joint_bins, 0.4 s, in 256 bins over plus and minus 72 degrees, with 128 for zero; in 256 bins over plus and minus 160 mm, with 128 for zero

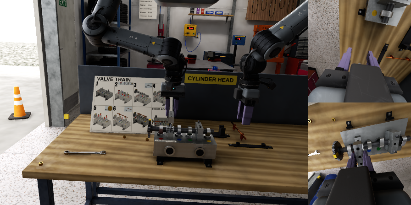R joints 31 20 -87 100 -77 -56 -20, 208 -39 186, 0 0 -100, -1 100 0, 22. L joints 68 44 -125 111 -45 -31 58, 276 231 201, 0 0 -100, -100 0 0, 46. Torso joints 715. Base. Camera 1118 -81 495, -96 -3 -28, -5 100 4

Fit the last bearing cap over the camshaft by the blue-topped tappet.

128 128 127 126 132 128 124 0 128 128 128 128 128 128 128 125 128 128 128 128
